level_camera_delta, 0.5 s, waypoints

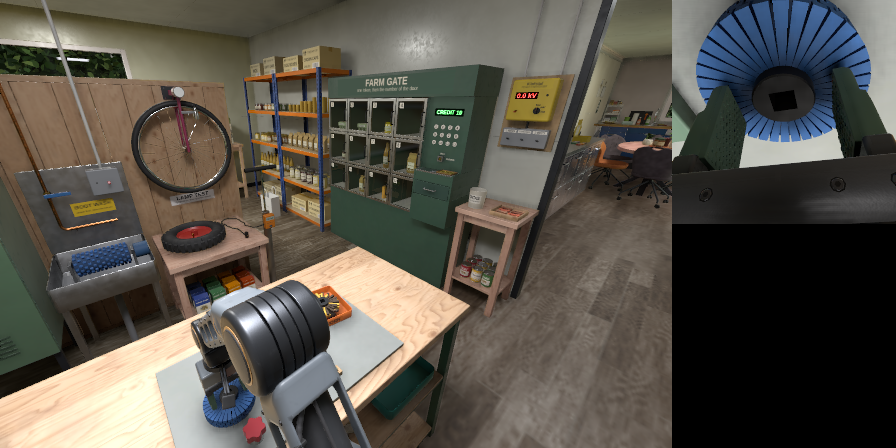R -256 627 443, 0 100 0, -78 0 -63, 62. Base. Camera 691, 0 40 91, 100 0 0

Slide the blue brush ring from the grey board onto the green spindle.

R500508501500500500468 B500500500
